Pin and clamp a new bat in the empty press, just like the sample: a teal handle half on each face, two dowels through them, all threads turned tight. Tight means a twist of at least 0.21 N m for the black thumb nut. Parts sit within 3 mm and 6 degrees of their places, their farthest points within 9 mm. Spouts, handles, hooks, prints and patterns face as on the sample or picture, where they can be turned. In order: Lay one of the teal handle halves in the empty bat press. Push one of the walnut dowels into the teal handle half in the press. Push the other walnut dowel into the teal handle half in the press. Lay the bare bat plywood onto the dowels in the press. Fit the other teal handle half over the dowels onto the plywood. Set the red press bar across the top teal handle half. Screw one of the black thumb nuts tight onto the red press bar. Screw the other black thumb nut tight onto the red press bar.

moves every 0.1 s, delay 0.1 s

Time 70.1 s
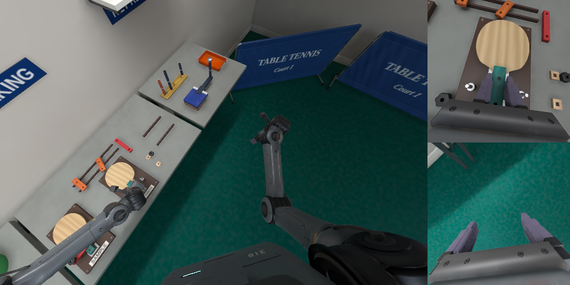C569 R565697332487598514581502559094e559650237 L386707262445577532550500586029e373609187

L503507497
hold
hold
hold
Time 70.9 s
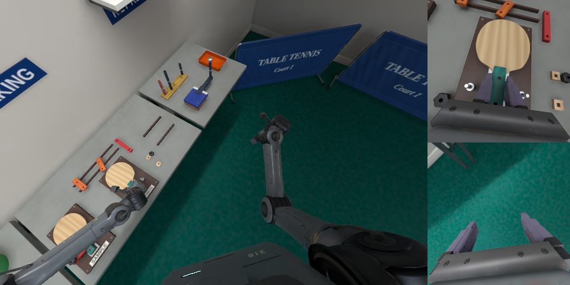C569 R565697332487598514581502559094e559650237 L386707262445577532550500587029e373610188

hold
L504512496
hold
hold
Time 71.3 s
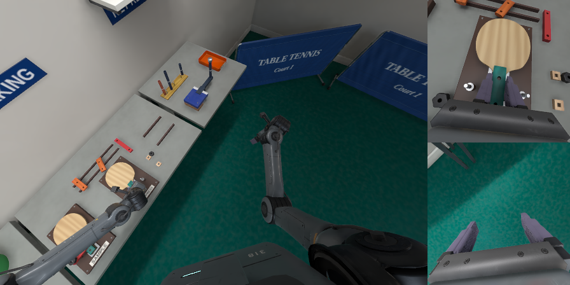C569 R565697332487598514581502559094e559650237 L386708262445577532550500587029e373610188

L505513496
L505514495
L505515495
L505514495
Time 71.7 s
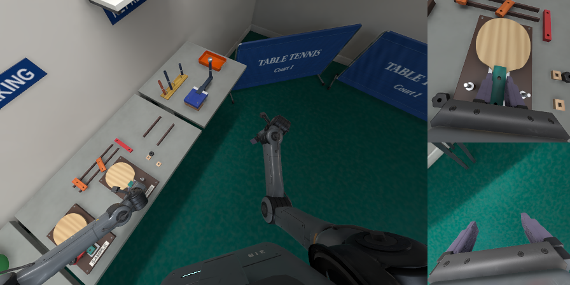C569 R565697332487598514581502559094e559650237 L386708262445577533550500586029e373610188

hold
L505514495
hold
hold
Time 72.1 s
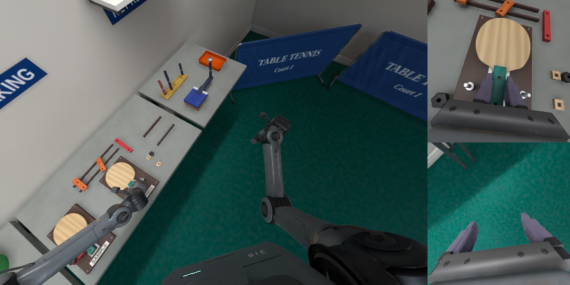C569 R565697332487598514581502559094e559650237 L386708262445576533550499586029e373610189

L503508497
L501503499498501499512
L501502499498501499500
L501502500
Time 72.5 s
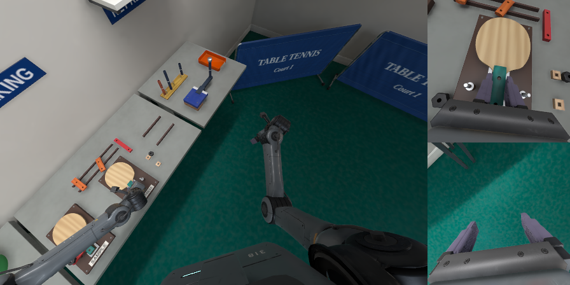C569 R565696331487598514581502559094e559650237 L386708262445577533551499586029e373609188

hold
hold
hold
hold
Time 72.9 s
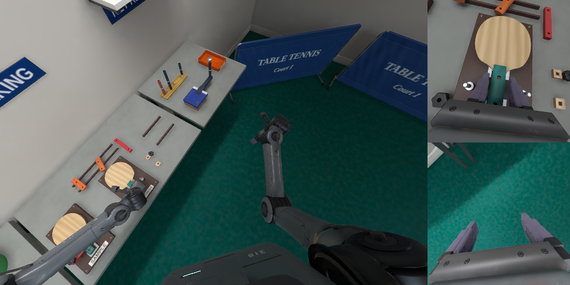C569 R565696331487598514581502559094e559650237 L386708262446578532551500586041e373610188

hold
L500495500
L500490500
L501487499
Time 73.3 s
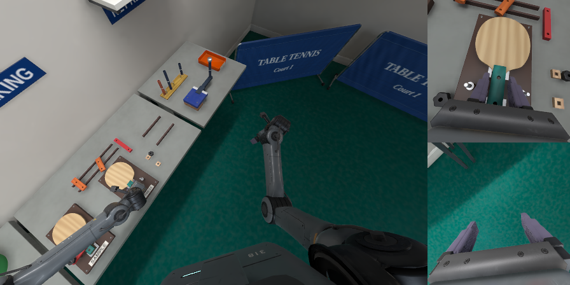C569 R565696331487598514581502559094e559650237 L386707262446578532551500586041e373609187

L503486498
L508490494
L512495492500500500460
L512499493
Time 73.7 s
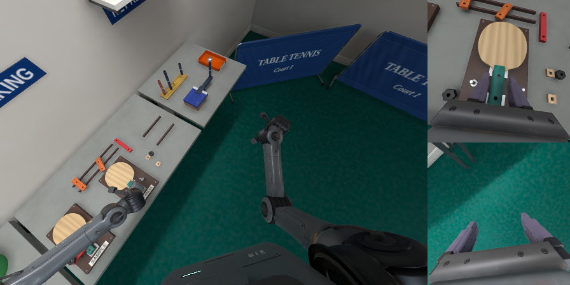C569 R565696331487598514581502559094e559650237 L389702260446578532551500586041e372607185

L508500495
L504500498
L501500499
hold
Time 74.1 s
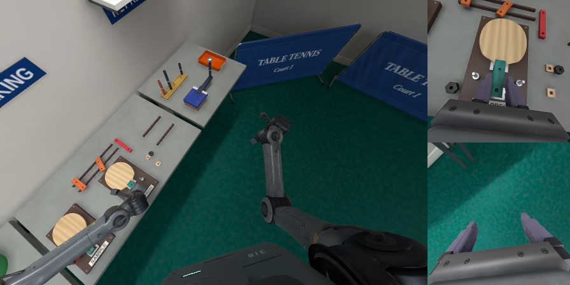C569 R565696331487598514581502559094e558650237 L392702259446578532551500586031e371607186

hold
hold
hold
L501501500
